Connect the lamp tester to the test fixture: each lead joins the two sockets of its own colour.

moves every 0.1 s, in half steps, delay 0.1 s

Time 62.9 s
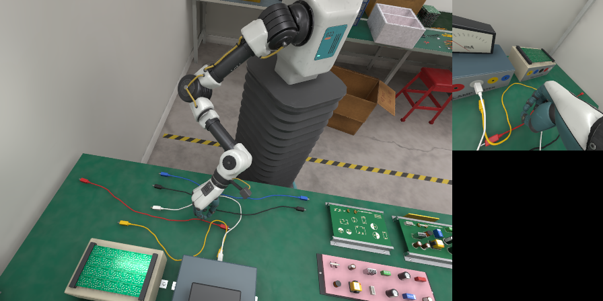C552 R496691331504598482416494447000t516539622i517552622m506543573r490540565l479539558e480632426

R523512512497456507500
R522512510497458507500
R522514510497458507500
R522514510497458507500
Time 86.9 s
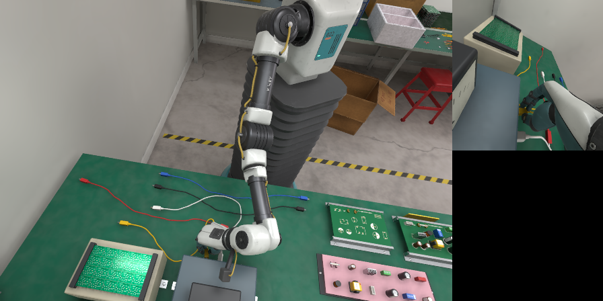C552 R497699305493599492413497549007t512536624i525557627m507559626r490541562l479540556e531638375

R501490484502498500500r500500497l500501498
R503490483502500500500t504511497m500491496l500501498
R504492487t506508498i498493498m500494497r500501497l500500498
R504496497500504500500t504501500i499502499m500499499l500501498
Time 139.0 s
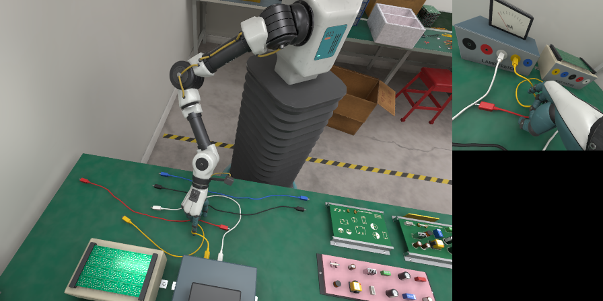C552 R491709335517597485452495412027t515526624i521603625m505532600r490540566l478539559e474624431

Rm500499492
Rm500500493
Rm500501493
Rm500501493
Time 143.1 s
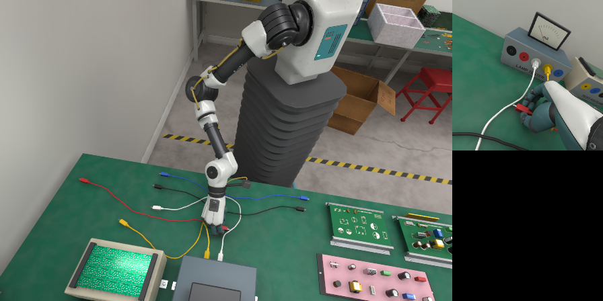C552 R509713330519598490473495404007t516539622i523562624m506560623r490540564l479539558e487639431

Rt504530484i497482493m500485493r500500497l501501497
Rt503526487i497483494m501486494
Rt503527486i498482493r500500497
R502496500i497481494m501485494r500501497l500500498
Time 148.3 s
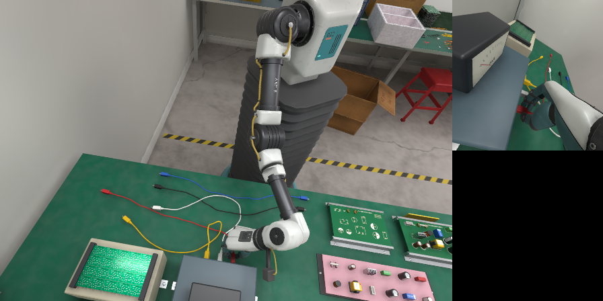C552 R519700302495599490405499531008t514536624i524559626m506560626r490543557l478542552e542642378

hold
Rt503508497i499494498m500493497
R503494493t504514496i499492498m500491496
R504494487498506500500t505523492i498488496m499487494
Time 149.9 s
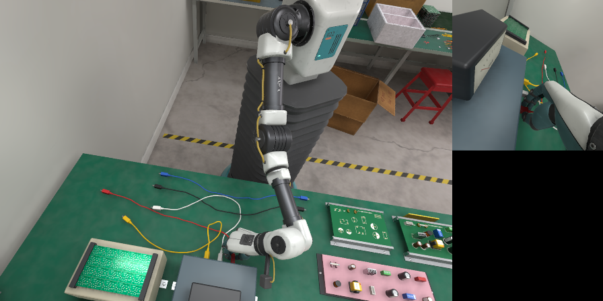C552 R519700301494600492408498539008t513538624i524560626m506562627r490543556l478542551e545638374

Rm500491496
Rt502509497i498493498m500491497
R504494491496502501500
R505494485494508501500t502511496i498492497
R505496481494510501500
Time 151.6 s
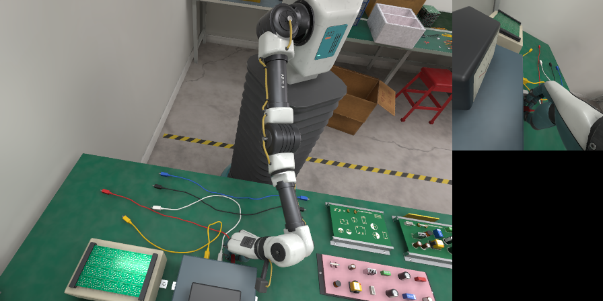C552 R519700300493600493414497550007t510541623i525560626m505565628r490543556l478542551e549629366

R505482483502494498500t506506498m501487495
R506486487498492498500t506505498
R505490495492490500500i498492498
R506494499490492502500t505508497i498491497m500486494
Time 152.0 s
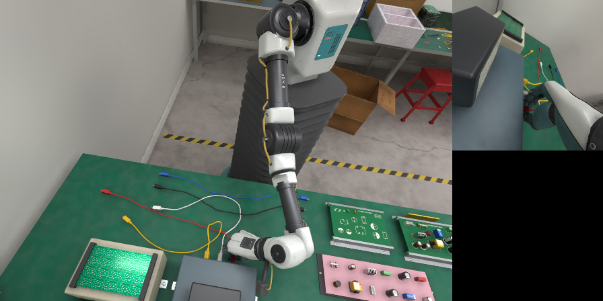C552 R519700300494600495412497547008t511540623i525561626m506565627r490543556l478542551e548631368

R506492499492494501500t505514495i497488496m500484494
Rt505520492i497487495m500484493
Rt505522491i497486495
hold
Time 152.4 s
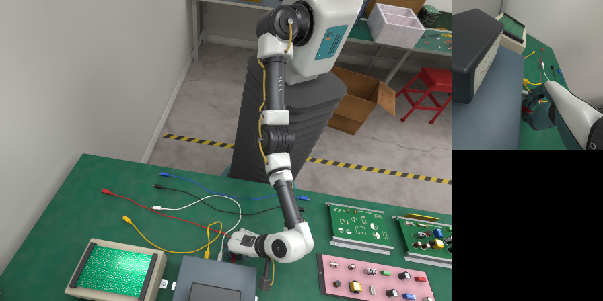C552 R520700300493599493411497545006t512540623i524560626m506563627r490543556l478542551e546635371

Rt504520492m500485494
R503492495500498498500t504517493i497487495m500486494
R503490495504500497500t503516494i498488496m500486495
R502488489504502499500t503514494i498489496m500487495
R503486483502504500500t503514495m500488495
R504486479500506500500t503512496i497490497m500488496
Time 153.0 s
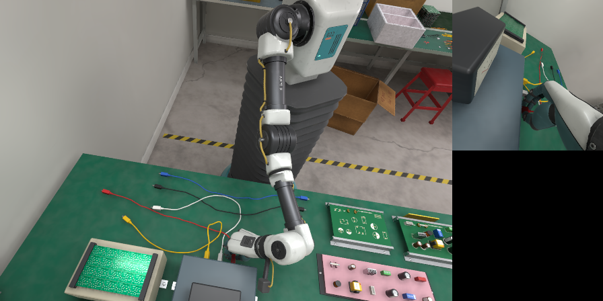C552 R519699300494600496411497546007t512540623i525560626m506563627r490543556l478542551e548631367

R504486477496506501500i497491497
R504486479496504501500i498491497
R505486481494504501500t505509497m501486495
R507486482494504499500t506507498i499491497m501487495
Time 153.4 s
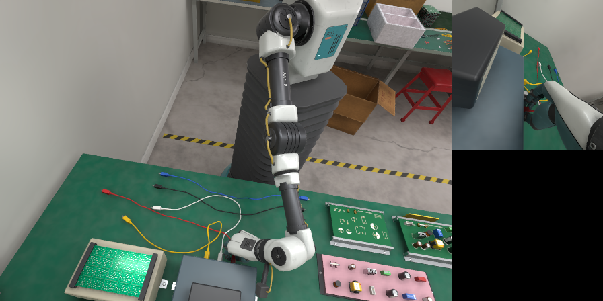C552 R519699299494600498414496550007t510541623i524561626m505565628r490543556l478542551e550623362

R507486484494504499500t505506498i498492497m501488495
R505488483t505504499i498493498
R503490483496496501500m501489496
R503492483496492501500t505507498i498492497m501487495l501500501
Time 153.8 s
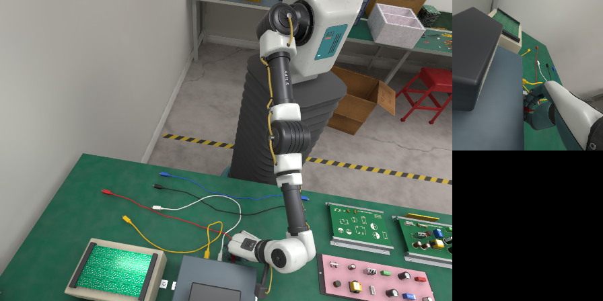C552 R519699299494600498415496553008t511540623i524561626m505566628r490543556l478542551e551619360

R503494485494490499500t505511496i498489496m501485494
R503496495496490499500
R505496505496492499500t504513495m500485494
R505496505t504517493i498487496m500484494
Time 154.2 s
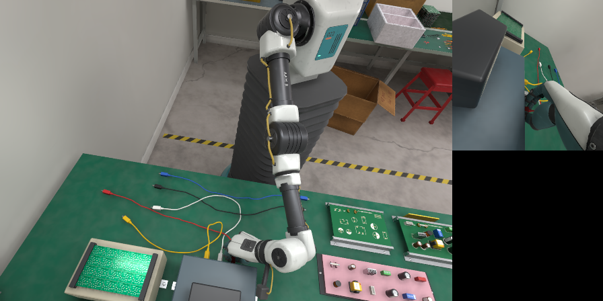C552 R519699299494600497412496548008t513540623i524561626m506564627r490543556l478542551e549628365

Rt503519492
R504494501498498500500
Rt502517493i497489496m500487495
Rt502515494m500488495
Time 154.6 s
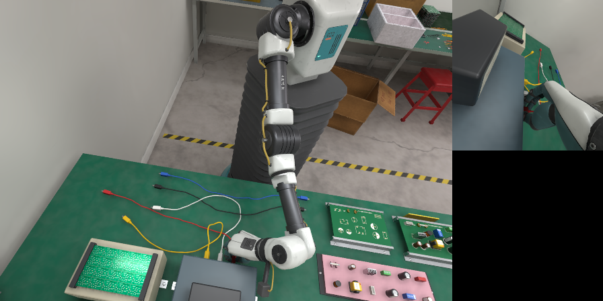C552 R520699299494600496412496547007t514539623i525560626m506563627r490543556l478542551e548630367

Rt501513495i497490497m500489496
Rt500507498i499495499m500494498
Rt500501500i501500500m500499500
Rt500498500i500502500m500502500
Rt500496500i500504500m500504500
Rt500489500i500509499m500508499r500499502l500499501
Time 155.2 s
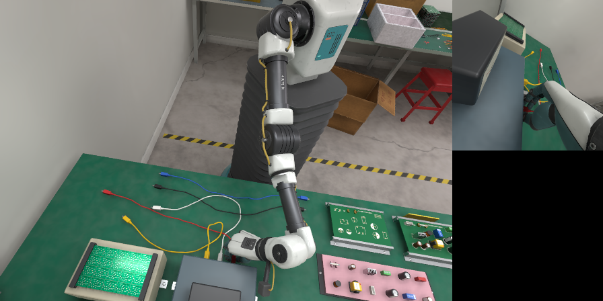C552 R520699299494600496412497547012t514537624i526563627m506566627r490543556l478542551e548630367

Rt501489501i499508499m500507498r500500504l500499504
Ri498505499m500505498r500499504l500499503
Ri498500500m500499499l501499505
Rt501498500i499498500m500497500r500497504l500500503
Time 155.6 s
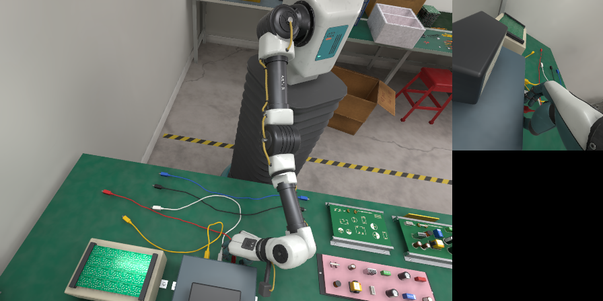C552 R520699299494600495412497547029t514527625i524570626m506572625r490542560l478540555e548631367

Rm500496500r500498504l500500503
Rr500499504l500500502
Rr500500502
R501488506500498500500r500500502
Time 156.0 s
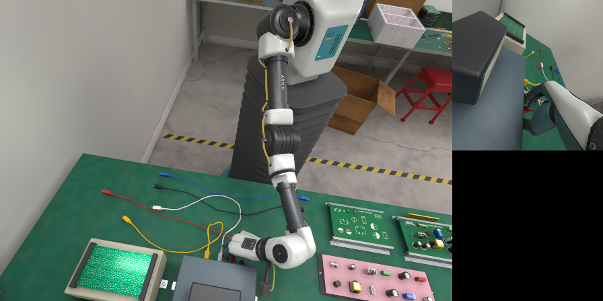C552 R520699299494600496412497547028t515526624i524569626m506568625r490540565l478540558e548631367

R501474508500492500500l501500501
R503464516498484500500
R503462526496476499500l500499501
R503468540496468499500l500499501
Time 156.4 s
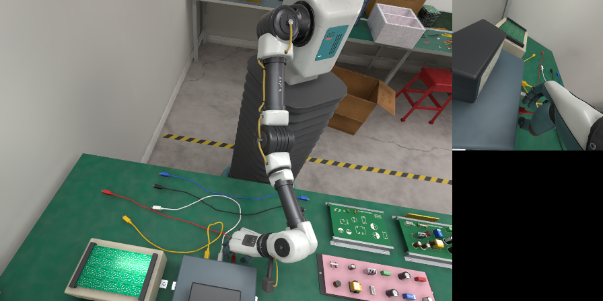C552 R520694301495600494408498538028t515526624i524569626m506568625r490540566l479540559e544639375

R503478548498462498500
R502486555498458498500
R502490555496456499500
R502490555496456499500
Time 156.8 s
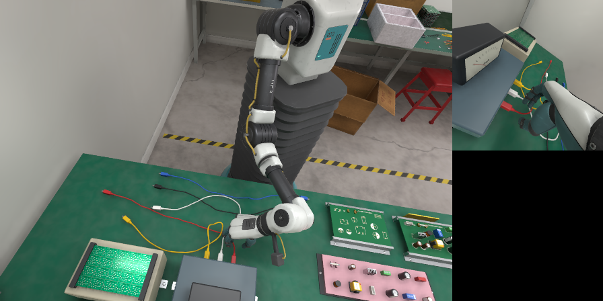C552 R521691310498600491401499512028t515526624i524569626m506568625r490540566l479539560e536650391

R502490555496456499500
R502490553496458499500
R502490553496458499500
R504492554496456499500
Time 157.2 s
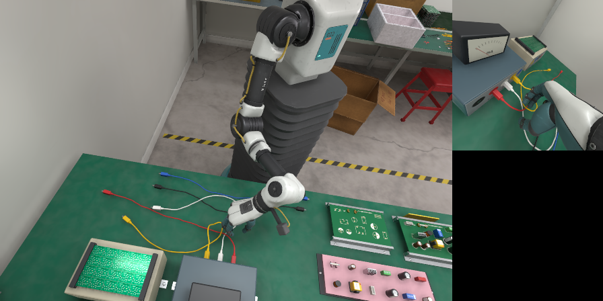C552 R522689320502599488401499483028t515526624i524569626m506568625r490540566l479539560e526655408

R504492554496456499500
R502494553496456499500
R502496553496458499500
R502500553497458496500
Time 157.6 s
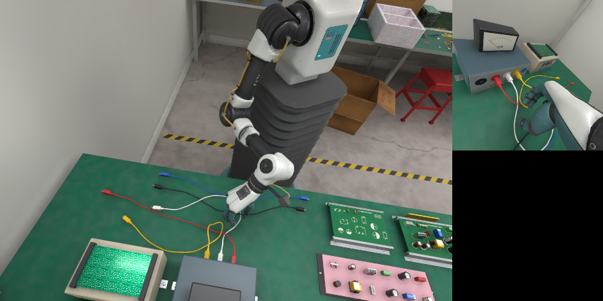C552 R522689331506599486411499455028t515526624i524569626m506568625r490540566l479539560e516655424

R502506553498458498500
R502508553496456499500
R503510550496456499500
R504510552495456497500
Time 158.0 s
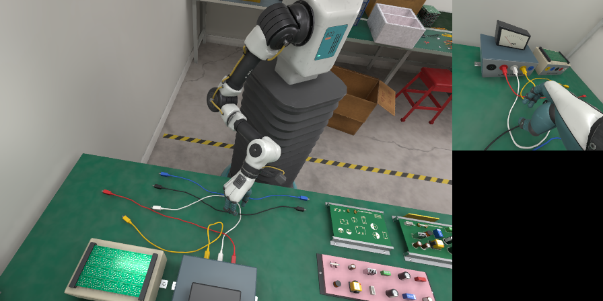C552 R523690341511598486428498431028t515526624i524569626m506568625r490540566l479539560e502650438

R503510550498456498500
R503512550496458499500
R503512550496458499500
R503510550496458499500
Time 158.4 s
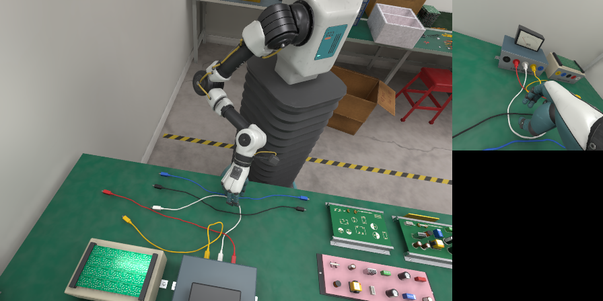C552 R524693351516598487450497413028t515526624i524569626m506568625r490540566l479539560e489638448

R503510550498456498500
R505512546498460498500
R505512536498468498500
R504510524498478498500
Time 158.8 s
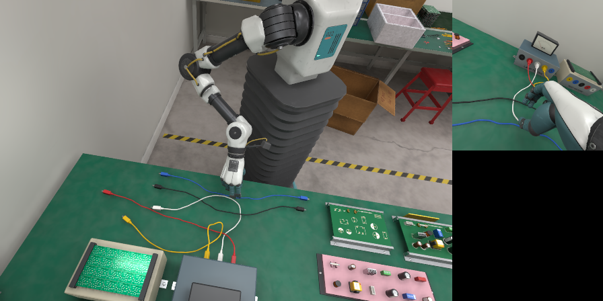C552 R524695360519598490475495403028t515526624i524569626m506568625r490540566l479539560e478625451

R502506510500488498500
hold
hold
R504498499
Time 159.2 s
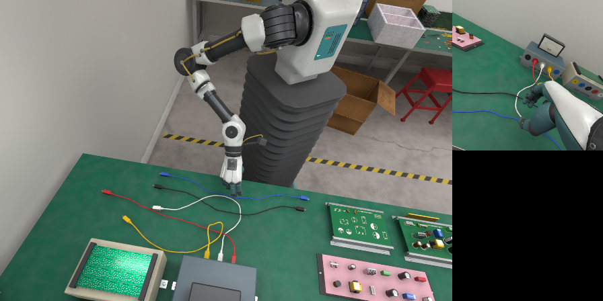C552 R524696361521597491480495402028t515526624i524569626m506568625r490540566l479539560e475622451

hold
hold
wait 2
R504498497
R505498495
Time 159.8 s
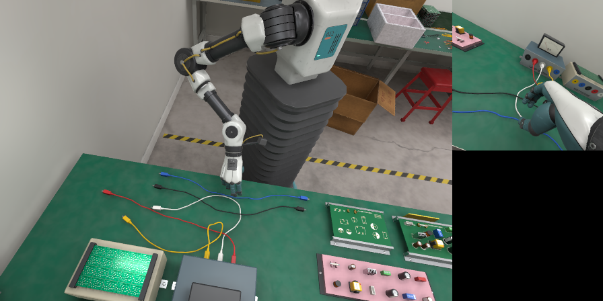C552 R524696361521597491480495402028t515526624i524569626m506568625r490540566l479539560e475622451

hold
hold
hold
B501501500
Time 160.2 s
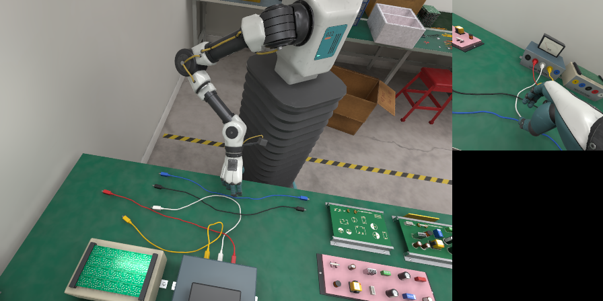C552 R524696361521597491480495402028t515526624i524569626m506568625r490540566l479539560e476623451

B505507500
B512518500
B521529501
B528539501
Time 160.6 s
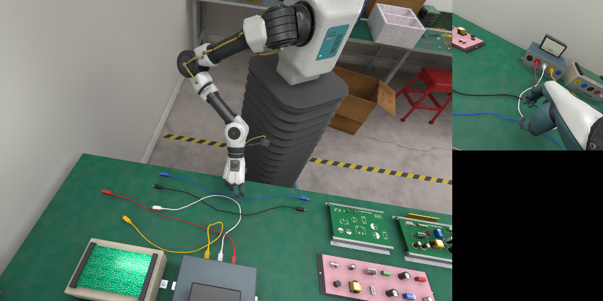C552 R531696360521597491480495402028t515526624i524569626m506568625r490540566l479539560e484623450

B533546501
R507500497 B536552501
B538554502
B537552502
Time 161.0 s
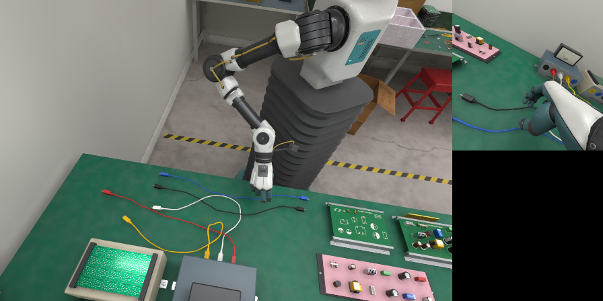C552 R558696355521597491480495402028t515526624i524569626m506568625r490540566l479539560e509623445

B536550502
B531544501
B526536501
B518526501
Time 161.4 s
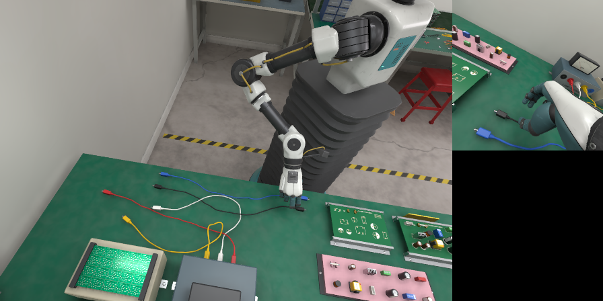C552 R581696350521597491481495402028t515526624i524569626m506568625r490540566l479539560e530623440

B511515500
hold
hold
hold
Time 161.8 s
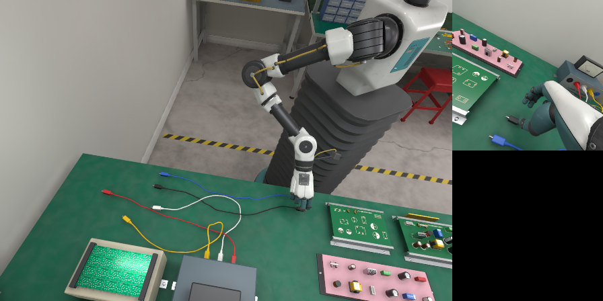C552 R585696349521597491481495402028t515526624i524569626m506568625r490540566l479539560e535622439

hold
hold
hold
hold
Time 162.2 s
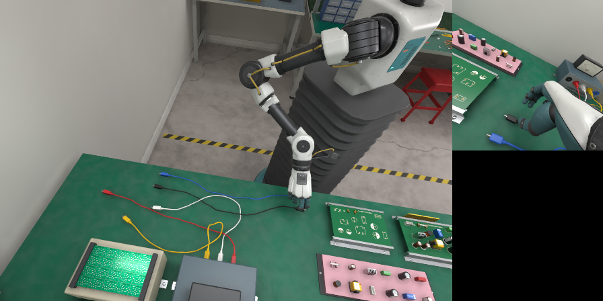C552 R585696350521597491481495402028t515526624i524569626m506568625r490540566l479539560e535623439

hold
hold
R504516499500498500500
R506534499
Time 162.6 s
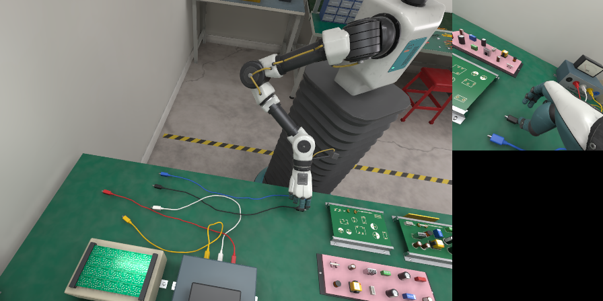C552 R585697350521597491481495402028t515526624i524569626m506568625r490540566l479539560e536624440

R510552500500496500500
R512558500500494502500
R510558500
R506548501500498500500
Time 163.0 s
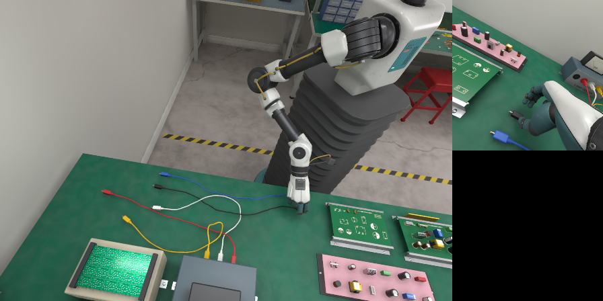C552 R586708350521598492484495401028t515526624i524569626m506568625r490540566l479539560e547634445

R502534500
R502520500
hold
hold
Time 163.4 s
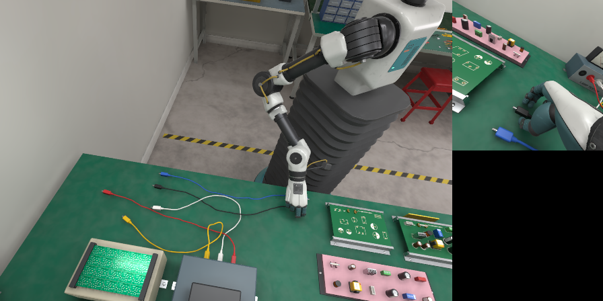C552 R586713350521597492485495401028t515526624i524569626m506568625r490540566l479539560e550637446

hold
R500500502500502502500
R501498504500504502500
R501500504500506500500t500499500
R501502504
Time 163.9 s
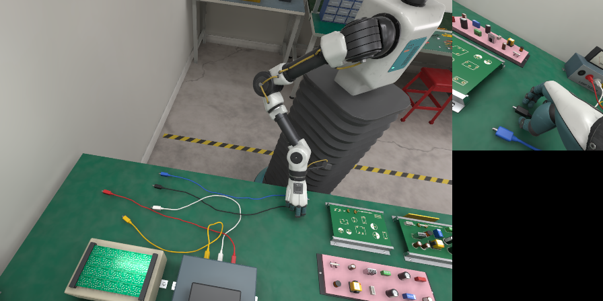C552 R586713350520598491483495402027t515526624i524569626m506568625r490540566l479539560e551637446

Rm501500500
hold
hold
R500502502502502502500t500510500i500489499m500489500
R500500502502504502500t501517495i499490497m499491497r500500499l500500499
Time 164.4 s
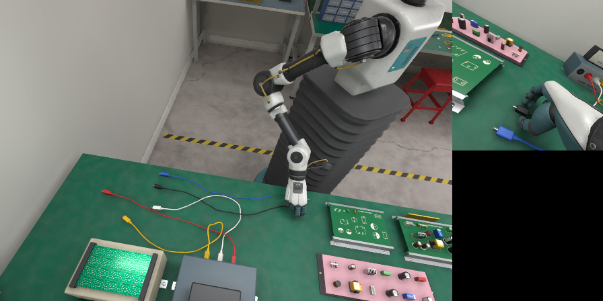C552 R586713350520597491482495402025t515527624i524567626m507568625r490540566l479539560e551637447

Rt504536484i497481493m498482492r500500497l501500497
Rt507546472i496476489m498477487
Rt505535481i497478492m499481491r500500497l501501497
R502498500t503527487i498481493m500485493r500500497l501501497
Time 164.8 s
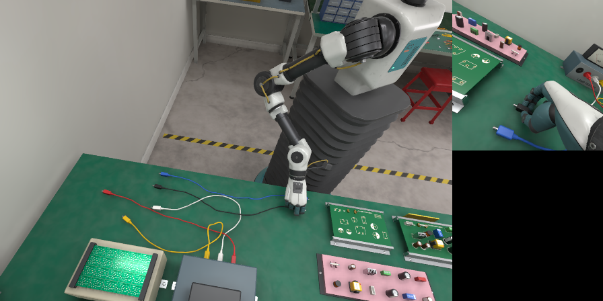C552 R586713351520598492480496402007t516539622i523561624m505560623r490540564l479539557e552637447

Rt503529485i497481492m499484493
Rt503528486i496484493m498485493r500500497l500500498
Rt504531484i497483493r500500497l500500498
R502498500t505535480i497480491m500483491l500500498
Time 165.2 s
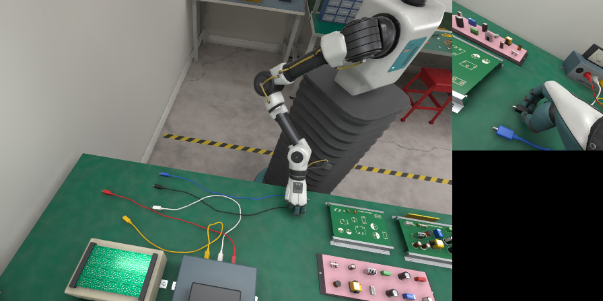C552 R586713351520598491480495402007t515537622i524559625m505559624r490540560l479540554e552637447

R504486499500502500500t504531484i496482492m500485493r500501497l500501498
R504470497498506500500i495483493l500501498
R499454494498516500500t505531484m500483492
R490448492498526502500i496482493r500501499l500501499
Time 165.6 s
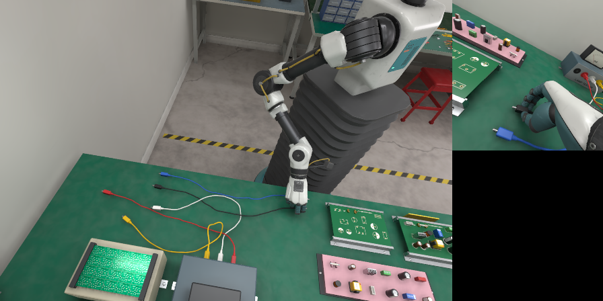C552 R585709350520598490476495403007t515538622i523559625m506560624r490541557l479541552e550636447

R477454488498534502500
R467466484496538503500
R460478479498540502500t504531485m498484493r499502499
R459480477499540504500t503530486i499483493m498485493
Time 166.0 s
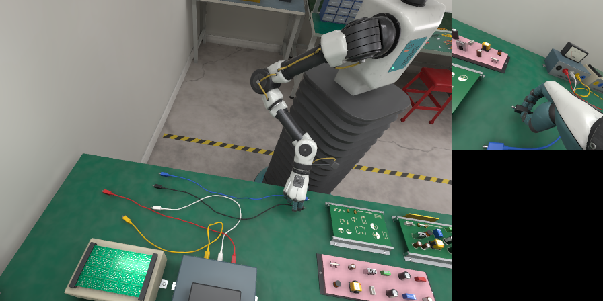C552 R579702347515598484453493412007t516537623i522559625m508559624r490542556l478542551e547634445

R459480475499540504500
R459478477497540505500t503528487i498484494m498486493
R457478477498542502500t503526488i497486494m498487493
R457478477498542502500t502524489i497487495m498488494
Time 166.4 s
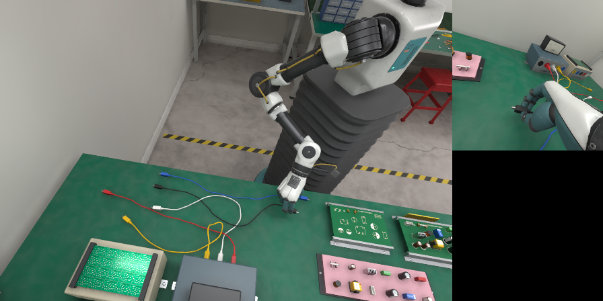C552 R570698343509598480431491428007t516537623i523559625m507559625r490543556l478542551e545635440

R457480477499542504500
R457482477499542504500t503526488i498485494m499487494
R459484477499542504500t502521491i498488495m499490495
R459488477499540504500
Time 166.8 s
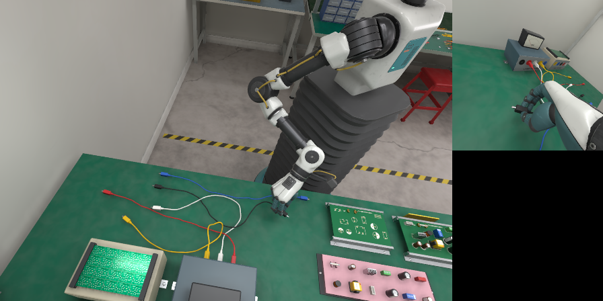C552 R562695340502597478416489447007t516537623i524559625m507559625r490543556l478542551e545635434

R459494477499540504500
R457498477499542504500t502522490i498487495m500489495
R457498475496542503500t502525489i498485495m500488495
R459498475496542503500t502526488i498485494m499487494
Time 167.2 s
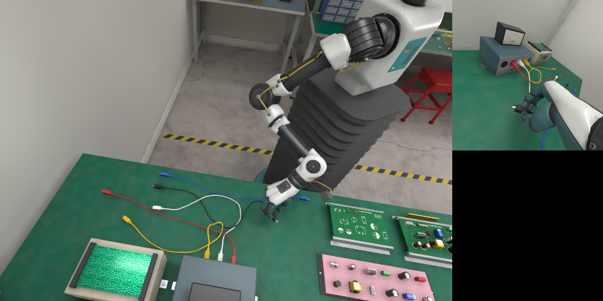C552 R552695335492597477404487476007t516537623i524559625m507559625r490543556l478542551e546638424

R459498475499540504500t502527488
R459498475499542504500t503526488i497484494m499486493
R457496475499540504500t503526489i497485495m500487494
R457498475498542502500
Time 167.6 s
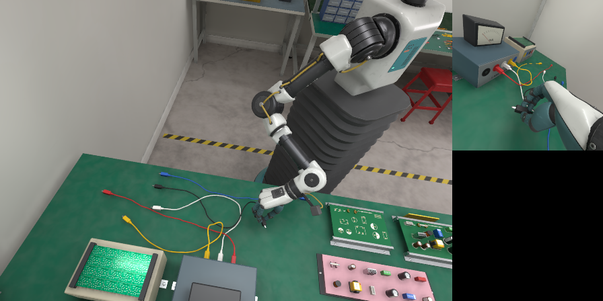C552 R543695330484596479401485504007t516537623i524559625m506559625r490543556l478542551e548640415

R461500474498540502500t503524490
R467504473498538502500t502523491i498486495m499488495
R477506474498530502500t502520492i498488495m499490495
R488508476498522502500t501518493i498489496m499491496
